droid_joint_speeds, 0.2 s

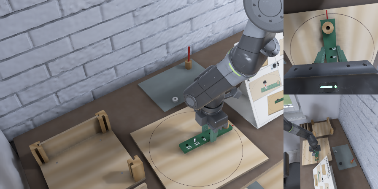R joints -9 42 103 0 35 108, 484 0 34, 0 0 -100, -99 16 0, 34. Torso joints 446. Base. Camera 50 483 814, 64 -37 -67, -58 -80 -11

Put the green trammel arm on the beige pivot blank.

[0.00, 0.05, 0.01, 0.00, -0.05, 0.00, 1.00, 0.000, 0.000, 0.000, 0.00]
